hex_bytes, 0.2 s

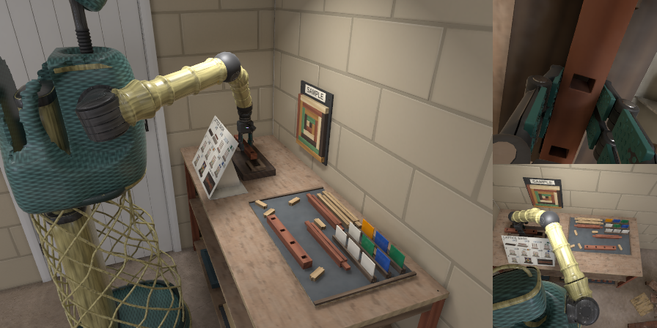R -17 772 1780, 0 100 0, -95 0 -33, 35. Base. Camera 1670, -1 44 90, 100 2 0

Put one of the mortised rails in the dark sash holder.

7F9802810800800800FFF800800800
